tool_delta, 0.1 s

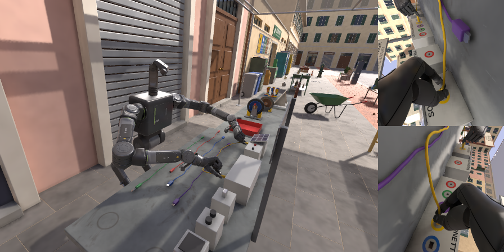R 203 603 802, 73 52 -45, 53 0 85, 0, tips 16 39 125, 17 52 126, 7 43 68, -9 40 60, -21 40 55. L 455 605 1208, 73 52 -45, 53 0 85, 0, tips 16 -38 124, 17 -55 125, 6 -44 68, -10 -41 60, -21 -40 55. Base. Camera 653, 2 38 93, 100 -5 0

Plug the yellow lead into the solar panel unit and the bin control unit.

R497500502500500500500t502527489i504476489m500500497r499500497l500501499 L498500503500500500500t500485495i502514495m500500500r500499498l500500499 B500500500
